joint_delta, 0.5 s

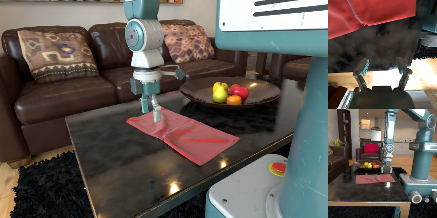R joints -21 65 115 4 0 109, 377 140 579, 0 0 -100, -100 3 0, 60. Base. Camera -49 347 790, 80 -46 -38, -52 -85 -5

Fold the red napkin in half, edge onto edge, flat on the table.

R393511365457626573500 B500500500
